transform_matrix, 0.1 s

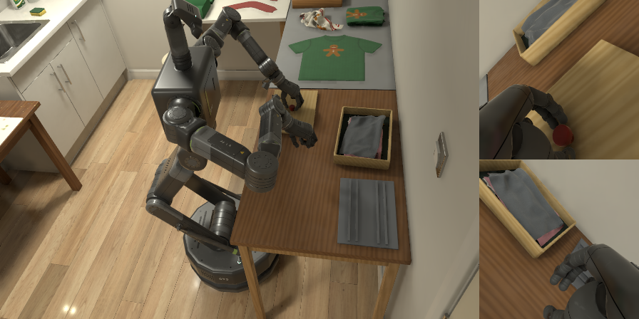R 405 -54 153, 0 0 -100, 99 13 0, 27, tips 15 26 124, 24 67 125, 6 68 125, -10 40 66, -21 39 60. L 342 318 37, 0 0 -100, -97 24 0, 31, tips 15 -24 124, 24 -70 125, 6 -71 125, -10 -40 66, -22 -39 59. Base. Camera 454 -1147 1232, -19 67 -72, 98 13 -14
right matrix: -0.131 0.991 0.000 0.405 0.991 0.131 -0.001 -0.054 -0.001 0.000 -1.000 0.153; gripper: 0.027; thumb: 0.015 0.026 0.124; index: 0.024 0.067 0.125; middle: 0.006 0.068 0.125; ring: -0.010 0.040 0.066; little: -0.021 0.039 0.060
left matrix: -0.237 -0.971 -0.002 0.342 -0.971 0.237 0.003 0.318 -0.002 0.003 -1.000 0.037; gripper: 0.031; thumb: 0.015 -0.024 0.124; index: 0.024 -0.070 0.125; middle: 0.006 -0.071 0.125; ring: -0.010 -0.040 0.066; little: -0.022 -0.039 0.059
base: 0.000 0.000 0.000

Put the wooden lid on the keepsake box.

right matrix: -0.131 0.991 0.000 0.405 0.991 0.131 -0.002 -0.054 -0.002 0.000 -1.000 0.153; index: 0.023 0.068 0.125
left matrix: -0.237 -0.971 -0.001 0.342 -0.971 0.237 0.003 0.318 -0.002 0.002 -1.000 0.037; gripper: 0.025; thumb: 0.015 -0.027 0.124; index: 0.024 -0.066 0.125; middle: 0.006 -0.067 0.125; little: -0.021 -0.039 0.060
